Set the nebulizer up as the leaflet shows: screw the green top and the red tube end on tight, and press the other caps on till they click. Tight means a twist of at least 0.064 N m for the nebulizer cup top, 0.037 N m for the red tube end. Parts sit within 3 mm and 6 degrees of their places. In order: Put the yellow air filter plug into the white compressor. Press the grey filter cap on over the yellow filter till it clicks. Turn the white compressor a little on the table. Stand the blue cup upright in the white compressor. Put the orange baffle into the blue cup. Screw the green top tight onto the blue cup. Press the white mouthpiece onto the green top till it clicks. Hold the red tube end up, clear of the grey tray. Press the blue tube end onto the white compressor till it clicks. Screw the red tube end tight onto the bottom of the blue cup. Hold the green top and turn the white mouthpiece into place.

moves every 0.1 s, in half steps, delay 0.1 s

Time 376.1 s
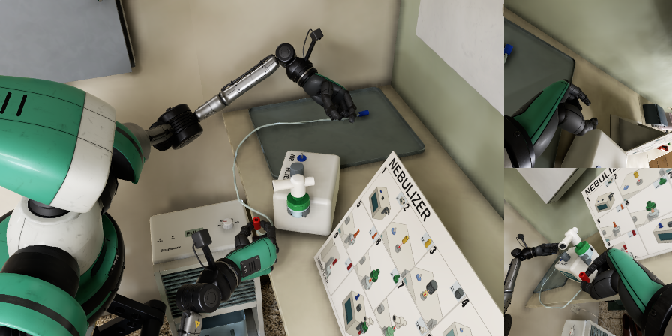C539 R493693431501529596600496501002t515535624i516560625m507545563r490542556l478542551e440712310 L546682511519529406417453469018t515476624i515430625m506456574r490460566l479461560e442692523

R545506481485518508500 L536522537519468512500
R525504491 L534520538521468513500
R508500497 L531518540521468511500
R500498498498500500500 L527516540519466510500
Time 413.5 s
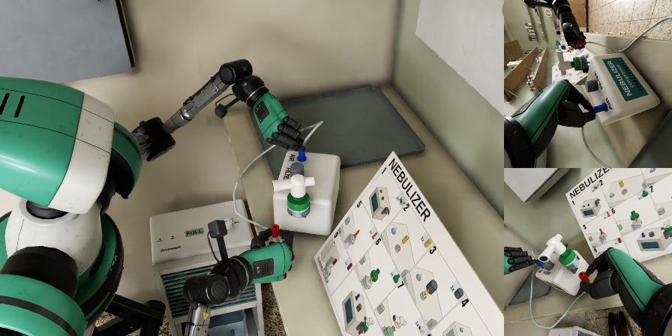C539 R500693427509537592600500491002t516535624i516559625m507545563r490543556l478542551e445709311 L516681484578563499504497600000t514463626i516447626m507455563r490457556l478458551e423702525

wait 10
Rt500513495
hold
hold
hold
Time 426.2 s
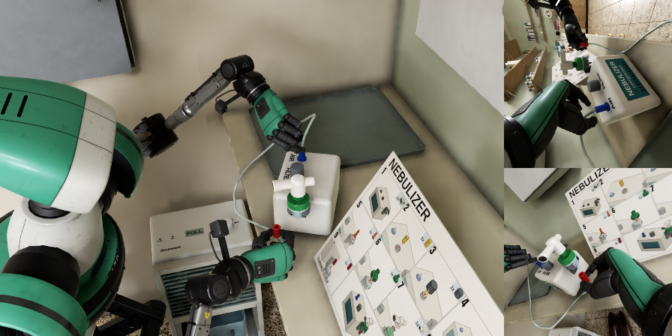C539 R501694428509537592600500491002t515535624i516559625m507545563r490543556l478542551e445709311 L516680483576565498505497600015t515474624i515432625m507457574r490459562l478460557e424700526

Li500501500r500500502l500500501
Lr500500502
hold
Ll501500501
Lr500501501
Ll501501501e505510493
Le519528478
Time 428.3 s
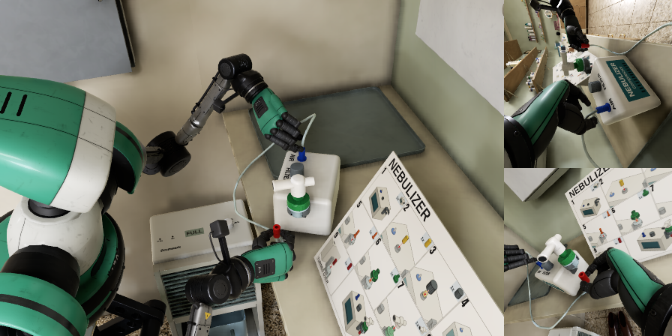C539 R501694428509538592600500491002t515535624i516559625m507545563r490543556l478542551e445709311 L514678484576565498505497600014t515474625i515432625m507457574r490460566l479461560e432709517

L461460489488488513500t500514500i500487500
L474470485482482518500t500513500i500487500
R500500500 L488480482479480522500i500492500
L496486481477478523500
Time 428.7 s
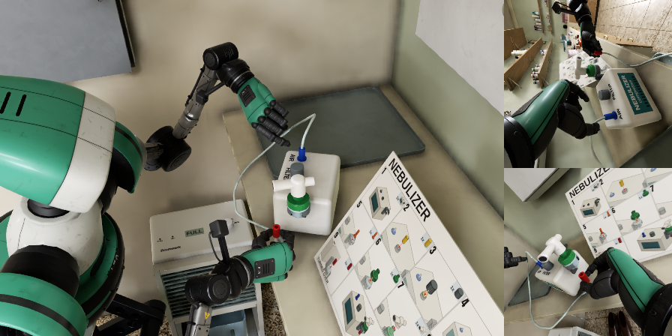C539 R501694428509537592600500491002t515535624i516559625m507545563r490543556l478542551e445709311 L507671481570572498495507600035t515488625i515418625m507457574r490460566l479461560e432706519

L498488482477478523500
L498490484477478523500
L498490484477478523500
L498490484477478523500
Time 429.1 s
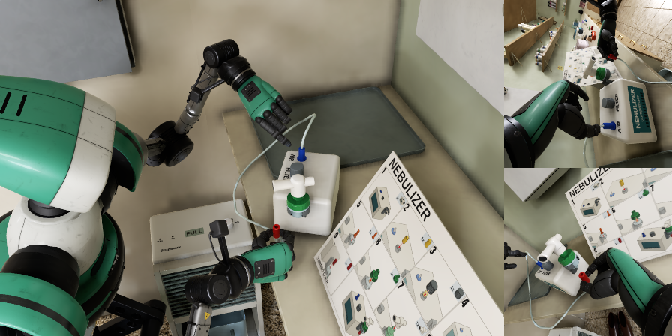C539 R501694428509537592600500491002t515535624i516559625m507545563r490543556l478542551e445709311 L506670478558581496479519596038t515490625i515417625m507457574r490460566l479461560e434703520

L500490482477478523500
L500492482477478523500
L500492484477478523500
L502492486477478523500e510498497
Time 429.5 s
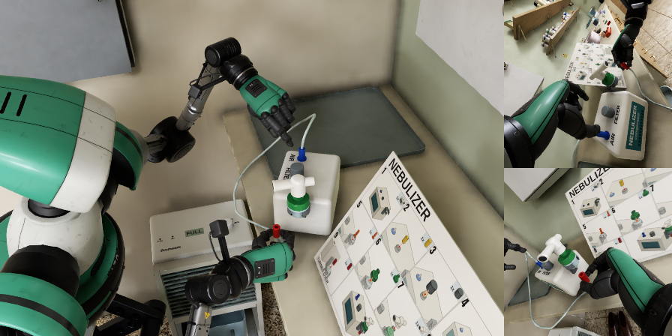C539 R501694428509537592600500491002t515535624i516559625m507545563r490543556l478542551e445709311 L505668474543590489458530586038t515490625i515417625m507457574r490460566l479461560e435700521

L502494484477478521500e510498497
L504494484477478521500
L504496484477478523500
L506496487477478523500
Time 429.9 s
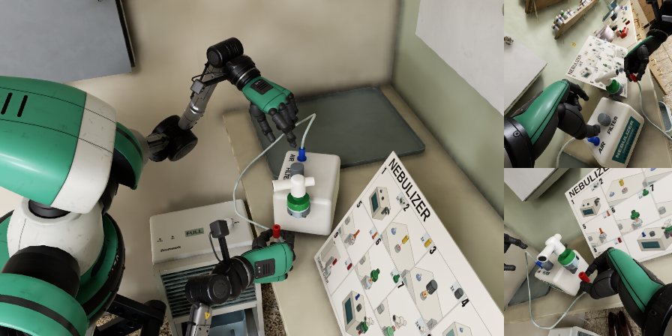C539 R501694428509538592600500491002t515535624i516559625m507545563r490543556l478542551e445709311 L505667471532593481442535574038t515490625i515417625m507457574r490460566l479461560e437700521

L506498487477478523500
L506498487477478523500
L506498487477478521500
L508500487477478521500
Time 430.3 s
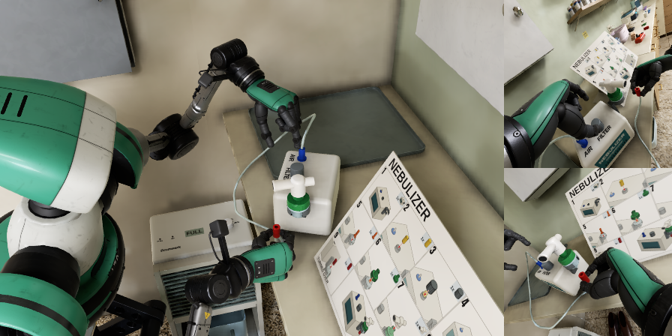C539 R501694428509537592600500491002t515535624i516559625m507545563r490543556l478542551e445709311 L506667467518593468424534555038t515490625i515417625m507457574r490460566l479461560e438699522

L508502485477478523500
L510502485477478523500
R502502500500502500500 L510502487477478523500
R512514503496508500500 L510504487477478523500
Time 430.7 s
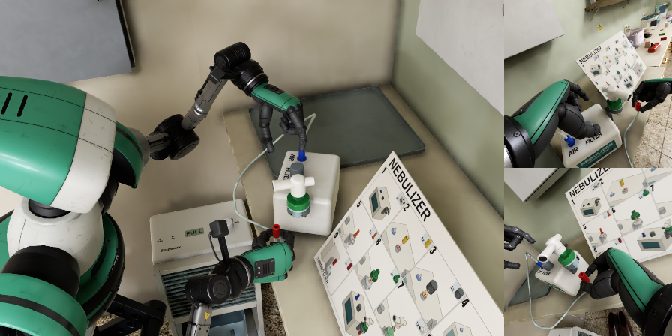C539 R501694428509537592600500490002t515535624i516559625m507545563r490543556l478542551e445709311 L508667464509589455412528537038t515490625i515417625m507457574r490460566l479461560e439699521

R523526509492516499500 L511504489477478523500
R530534516488520499500 L511504489477478523500
R532532520488520499500 L511504489479478522500
R529524528492514499500t500513496 L512506487479478522500
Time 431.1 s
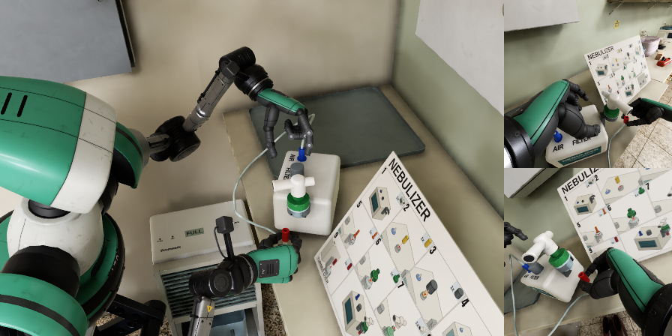C539 R506700430519543588598499480002t515535624i516559625m507545563r490543556l478542551e446712316 L510668461503581442403517519038t515490625i515417625m507457574r490460566l479461560e439699520

R522516535496510500500e521508545 L512508485477478521500
R515508540 L511520477479480522500
R511502538 L508532469482484518500
R507500523 L504538466489490511500
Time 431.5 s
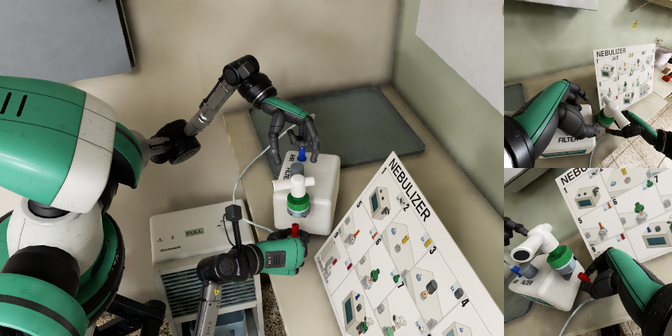C539 R510702436524545586597498474002t515535624i516559625m507545563r490543556l478542551e450714326 L512669457501573431400505504038t515490625i515417625m507457574r490460566l479461560e439701519

L502534470
L499520480
L499506492
hold
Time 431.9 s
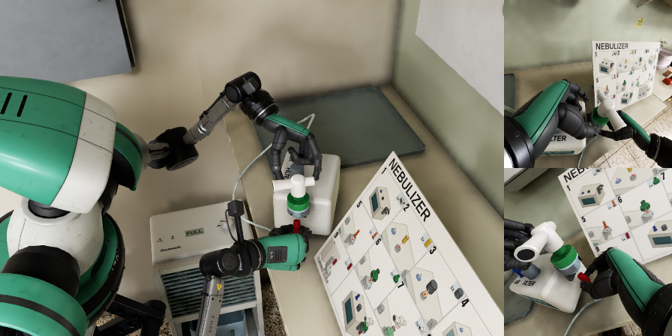C539 R511702439524545586597498474002t515535624i516559625m507545563r490543556l478542551e451715329 L513676451500569428400500500038t515490625i515417625m507457574r490460566l479461560e438705517

hold
hold
hold
L498514488
L499526474
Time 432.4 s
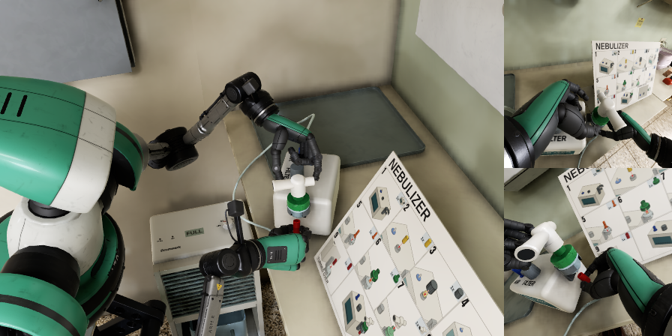C539 R511702439524545586597498474002t515535624i516559625m507545563r490543556l478542551e451715329 L513676451501569428400500499038t515490625i515417625m507457574r490460566l479461560e438705517

L498532469
L499526472
L499524476
L499518480
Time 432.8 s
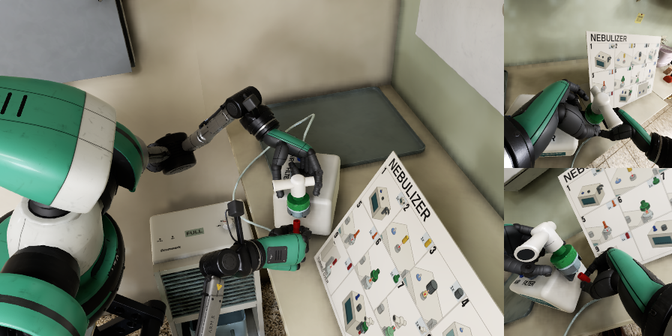C539 R511702439524545586597498474002t515535624i516559625m507545563r490543556l478542551e451715329 L513682445500569428400500500038t515490625i515417625m507457574r490460566l479461560e437708516

L499510490
hold
L500500500
Lt500495500i500505500
hold
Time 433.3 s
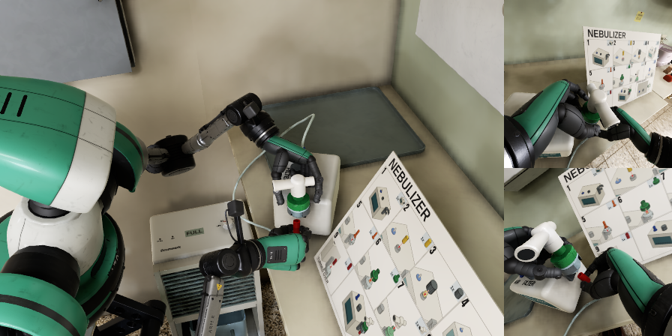C539 R511702439524545586597498474002t515535624i516559625m507545563r490543556l478542551e451715329 L512684443500569428400500500038t515490625i515417625m507457574r490460566l479461560e436709515

Lt500495500i500505500
Lt500496500i500505500
Lt500497500i500505500
Lt500496500i500505500
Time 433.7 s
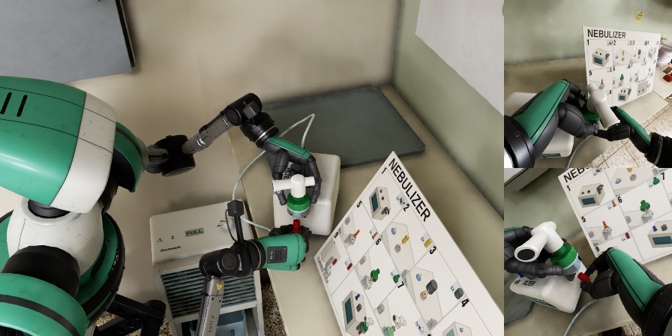C539 R511702439524545586597498474002t515535624i516559625m507545563r490543556l478542551e451715329 L512684443500569428400500500028t515484625i515424625m507457574r490460566l479461560e436709515

Lt500496500i500505500
Lt501495499
Lt502484497i502515497m500500497r500500498l500500498
Lt502474493i503525492r500500497
L500502500t502472492i504528491m500500497l501500497
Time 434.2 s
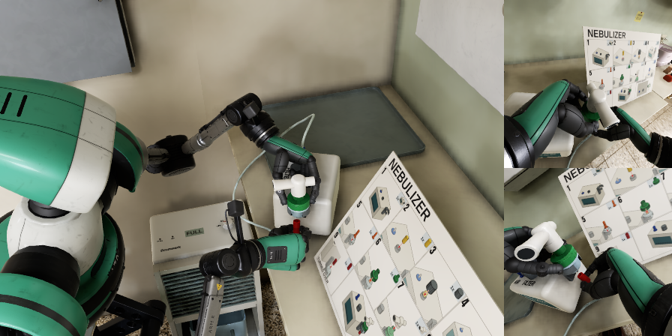C539 R511702439524545586597498474002t515535624i516559625m507545563r490543556l478542551e451715329 L512684443500569428400500500025t515482624i515426626m507457574r490460566l479461559e436709515

L500510502t502471492i504529491m500500497r500500497
L500512502m500500497r500500497l501499497
Lm500500497r500500497
L500508500502500502500m500500497r500500497l500500498
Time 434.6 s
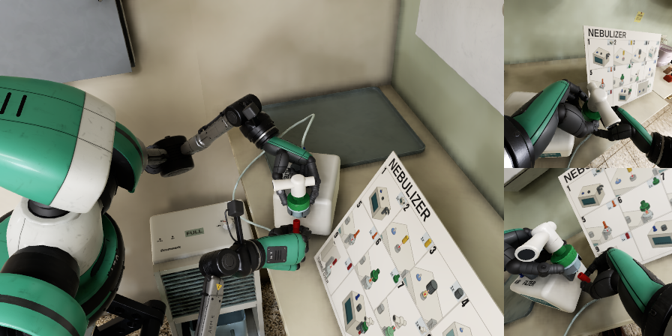C539 R511702439524545586597498474002t515535624i516559625m507545563r490543556l478542551e451715329 L512685443501569428400501499024t516481624i516427625m507456570r490460562l480461557e435710515

Lm500500497r500500497l500500498
hold
Lt500471492m500500497r499499498l500499498
Rt502513496
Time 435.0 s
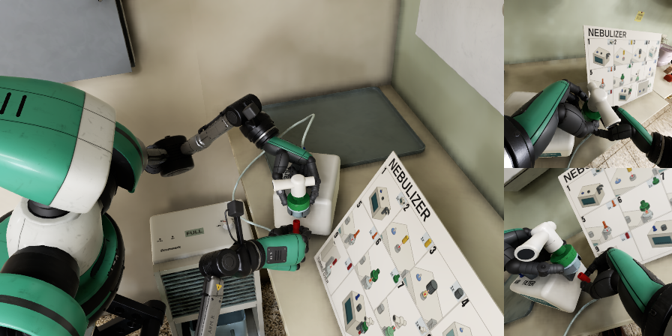C539 R511702439524545586597498474002t515535624i516559625m507545563r490543556l478542551e451715328 L512685443501569428400500499024t517481624i516427625m507456566r491460559l479461554e436710515

R503496504t502514495i502486495
R507492507 Lm500499499r500499499l500499499
R509488507
R506488503
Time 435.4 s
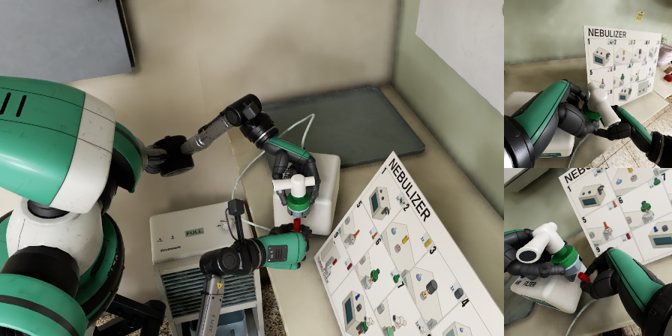C539 R512702439524545586597498474002t515535624i516559625m507545563r490543556l478542551e452715329 L512685443501569428400500499024t516481624i516427625m507456563r490459557l479459552e436710515

R502490500502502500500 Lr500499499l500499499
R500492502508504499500
R500494504512504498500
R500496504518506498500 Lr500498500
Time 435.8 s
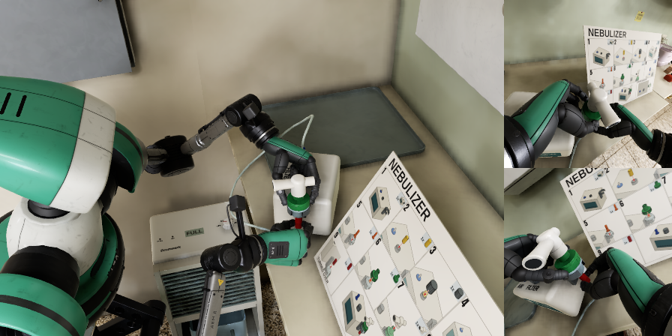C539 R512700440525544586596498473002t515535624i516559625m507545563r490543556l478542551e452715330 L512685443501569428400500499024t516481624i516427625m507455563r490458556l478458551e436710515

R500498504516506498500
hold
hold
hold
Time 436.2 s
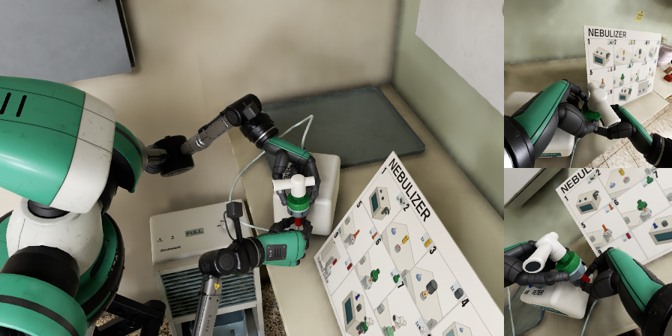C539 R512699440529534589595500470002t515535624i516559625m507545563r490543556l478542551e449718332 L512685443501569428400500499024t516481624i516427625m507455563r490457556l478458551e436710515

hold
hold
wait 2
R502500502
hold
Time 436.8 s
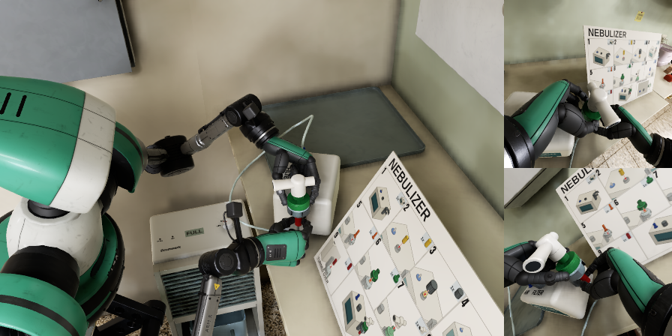C539 R512699440529534589595500470002t515535624i516559625m507545563r490543556l478542551e449718332 L512685443501569428400500499024t516481624i516427625m507455563r490456556l478458551e436710515

hold
hold
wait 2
R498500502500516500500t502518494i503482493e498508520
R496500503500530500500
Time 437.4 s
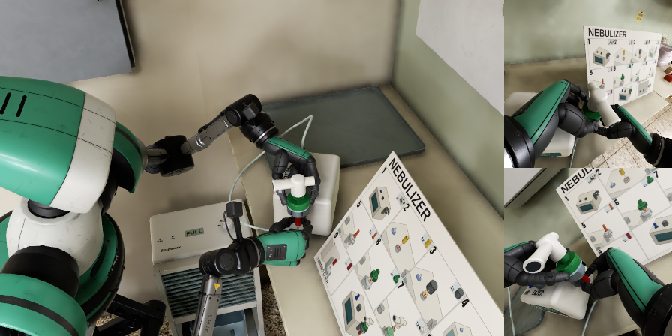C539 R512699440529534589595500470002t515535624i516559625m507545563r490543556l478542551e449718332 L512685443501569428400500499024t516481624i516427625m507455563r490456556l478458551e436710515

R493500505500538500500 L500508500
R495502505500540500500
R495500507500540500500t503518493
R495500507500540500500e500508566
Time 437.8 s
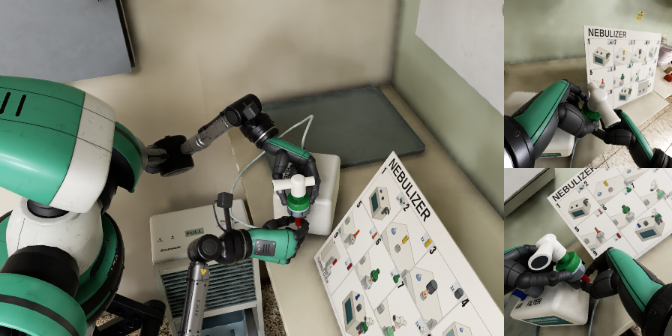C539 R512699441546534582587500451002t515535624i516559625m507545563r490543556l478542551e447723342 L512685443501569428400500499024t516481624i516427625m507455563r490456556l478458551e436709515

R495500507500538500500
R497500506500538500500
R497500508500540500500e510488564
R495498507500538500500e523476555
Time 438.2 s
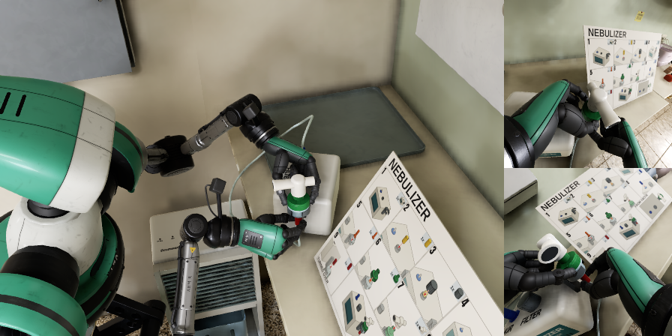C539 R512699441568534565569500427002t515536624i516559625m507545563r490543556l478542551e447724355 L512685443501569428400500499024t516481624i516427625m507455563r490456556l478458551e436709515

R497492506500524500500e526474533
R500488502500506500500e523480509
R504490499500486500500t502517494i503481492e522484472
R504494497500472500500e515492445
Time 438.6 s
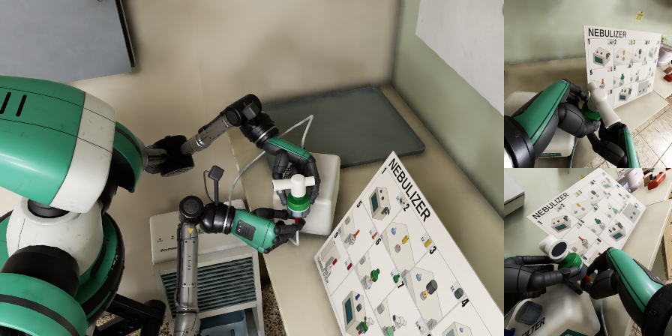C539 R511697441578534552555500417001t515536624i516560625m507545563r490543556l478542551e451719362 L512685443501569428400500499024t516481624i516427625m507455563r490456556l478458551e436710515

R505494495500464500500
R505496495500464500500
R505496495502464500500
R505496495502462500500
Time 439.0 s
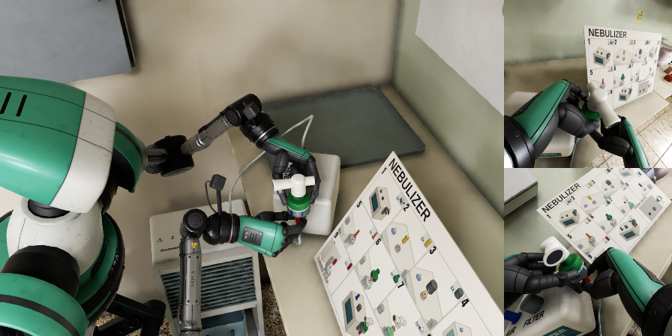C539 R512697441567534566570500429002t514536624i516560625m507545563r490543556l478542551e453719350 L512685443501569428400500499024t516481624i516427625m507455563r490456556l478458551e435709515

R505496495500462500500 Lt499471492
R505496495500464500500
R506496497500464498500t505518494
R506496497500462498500
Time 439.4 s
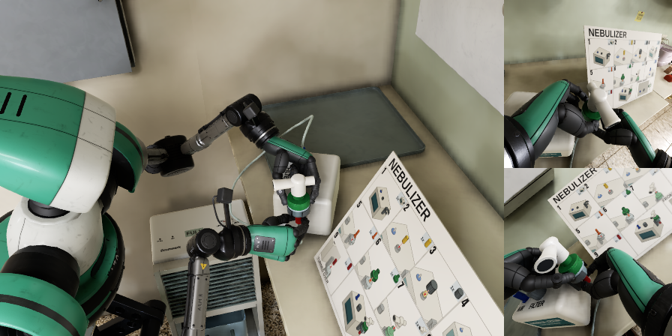C539 R512697441547535581586500450002t514536624i516560625m507545563r490543556l478542551e452717338 L512685443501569428400500499024t516481624i516427625m507455563r490456556l478458551e435709515

R506496497500462500500
R506496497500462500500
R506498497502464500500
R508498499502464500500e516452454
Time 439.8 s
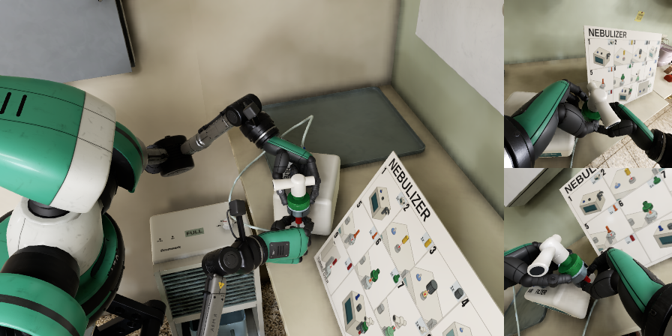C539 R513697441521535591597500477002t514535624i516559625m507545563r490543556l478542551e452712327 L512685443501569428400500499024t516481624i516427625m507455563r490456556l478458551e435709515

R508498499500462500500
R508498499500462500500
R506498501500462500500
R506498501500466500500
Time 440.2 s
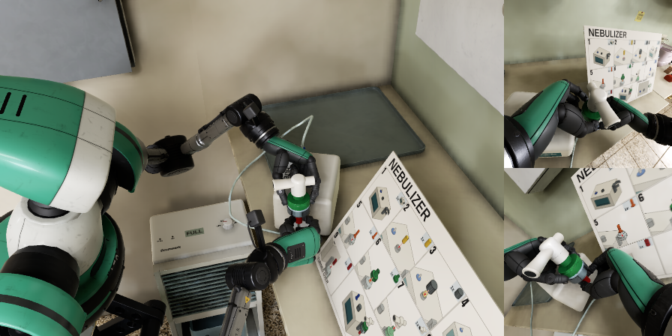C539 R513697441497535594600500503002t514535624i516559625m507545563r490543556l478542551e456702319 L512685443501569428400500499024t516481624i516427625m507455563r490456556l478458551e435709515

R506504499500478500500
R504510499
hold
R500508500
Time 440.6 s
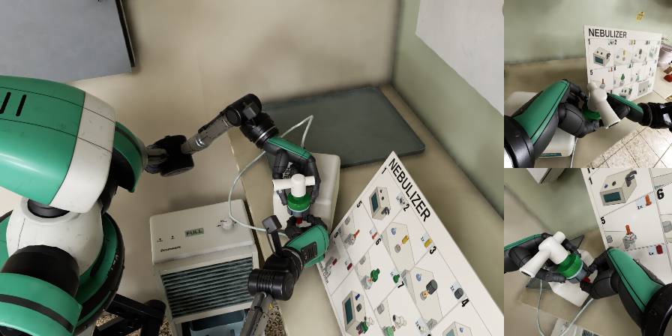C539 R514697441482534592598499520002t516535624i516559625m507545563r490543556l478542551e460691316 L512685443501569428400500499024t516480624i516427625m507455563r490456556l478458551e435709515

hold
hold
R500504500t503522491i504480491
R500502500t502517494i503484494
R500500500t501506498i501494498
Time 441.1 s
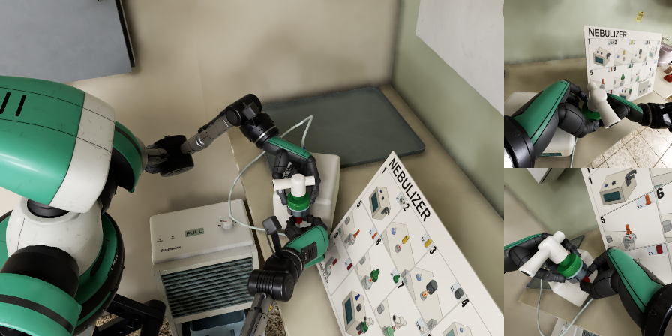C539 R514697441482534592598499520002t516535624i516559625m507545563r490543556l478542551e460691316 L512685443501569428400500499024t516481624i516427625m507455563r490456556l478458551e435709515

Rt499499500i498500500
Rt500498500i499501500
Rt500498500i499502500
Rt501498500i500502500
Rt500497500i500503500
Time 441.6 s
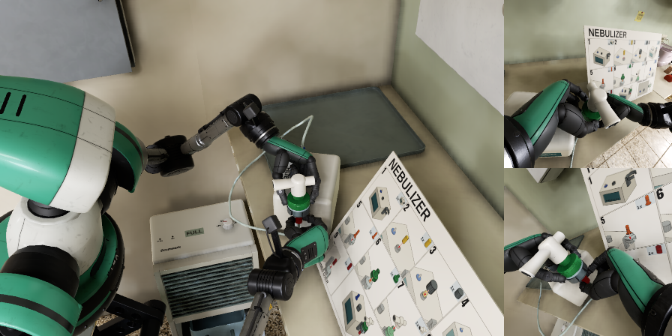C539 R514697440482535592598499520006t516532624i515561625m507545563r490543556l478542551e460691316 L512685443501569428400500499024t516481624i516427625m507455563r490456556l478458551e436709515

hold
Rt500497500m500498503r500499502l500498504
R502500500t499498500m500497505r500498506l500499503
R500502500500502502500i499501500m499499507r500499504l501498506
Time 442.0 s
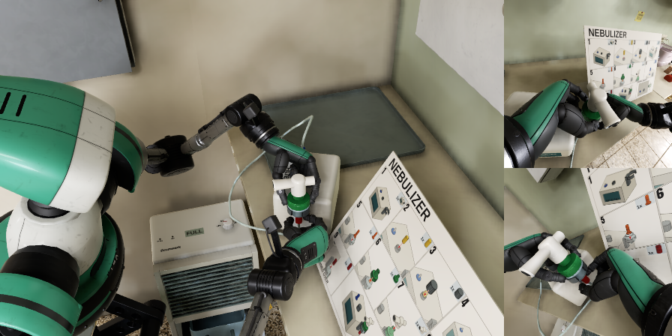C539 R513697440482535592598499520010t516529624i516564625m507544565r490542557l478541553e460691316 L512685443501569428400500499024t516481624i516427625m507455563r490456556l478458551e436709515

R498504502500514500500l501500503
R494504503500526500500m500500504r500500502l500500503
R496500503500536500500m500500502l500500502
R496498501500538500500m500500502r500500502
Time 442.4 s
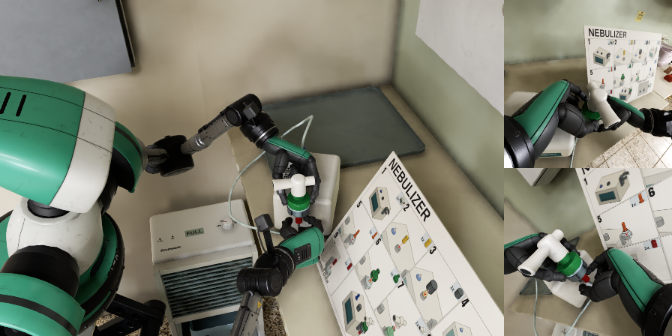C539 R513698441493535593600500508011t515528624i515565625m506542571r490541562l478540557e458698317 L512685443501569428400500499024t516481624i516427625m507455563r490456556l478458551e435709515

R496498501500538498500m500500502r500500502e477558535
R496498501500536498500r500500502l501500501
R494498501500536500500m500501502r500500502
R494500501500536500500
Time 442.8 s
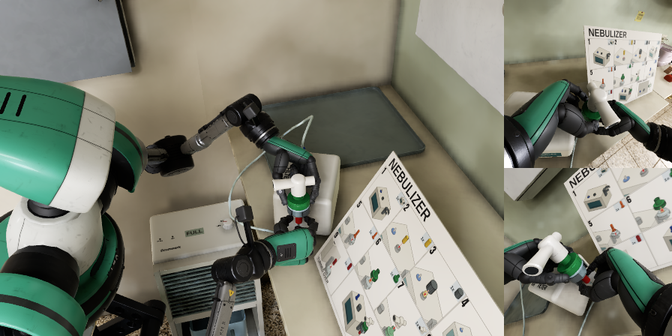C539 R513698441517535592598499482011t515528624i515565625m507542573r490541564l479540559e453710324 L512685443501569428400500499024t516481624i516427625m507455563r490456556l478458551e436709515

R494500503500538500500r500499501l500499501
R495502505500538500500r500499501e493528556
R493500505500536500500
R495500505500536500500
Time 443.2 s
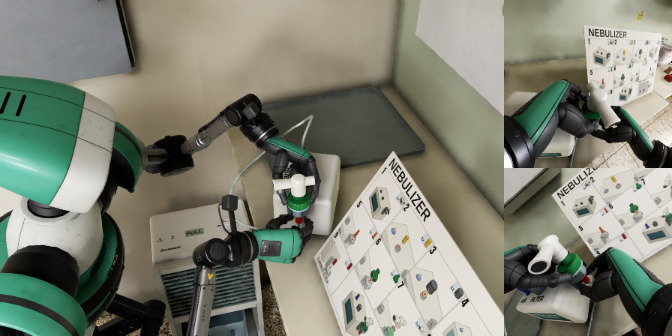C539 R513698441541534585590500457011t515528624i515565625m506543574r490540566l478539560e450718335 L512685443501569428400500499024t516481624i516427625m507455563r490456556l478458551e436709515

R495502505500536500500
R495502505500536500500e501508561
R495500505500536500500
R495500505500534500500
